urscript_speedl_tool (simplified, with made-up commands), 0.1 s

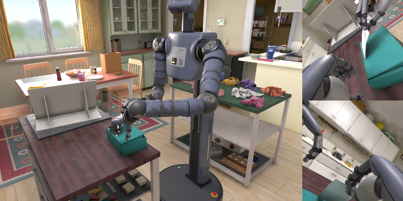R -155 478 1092, -65 64 -41, -56 -76 -32, 0, tips 14 38 124, 22 49 125, 7 50 125, -10 43 56, -22 42 51. L -144 505 916, -12 99 12, 66 16 -73, 44, tips 15 -18 125, 21 -77 126, 4 -77 126, -12 -77 122, -27 -77 109. Base. Camera 1468, -1 34 94, 100 2 0

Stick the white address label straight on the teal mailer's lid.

right: speedl(in_tool([0.013, -0.068, -0.001, 0.00, 0.00, 0.00]), a=5)
right: rq_move(255)
right: set_thumb([0.000, 0.000, 0.000])
right: set_index([0.000, 0.000, 0.000])
right: set_middle([0.000, 0.000, 0.000])
right: set_ring([0.000, 0.000, 0.000])
right: set_little([0.000, 0.000, 0.000])
left: speedl(in_tool([0.066, -0.147, 0.051, -0.21, 0.03, 0.24]), a=5)
left: rq_move(150)
left: set_thumb([0.008, -0.051, -0.010])
left: set_index([0.000, 0.031, -0.010])
left: set_middle([0.000, 0.022, -0.010])
left: set_ring([0.000, 0.000, 0.000])
left: set_little([0.000, 0.000, 0.000])
set_base([0.000, 0.000, 0.00])
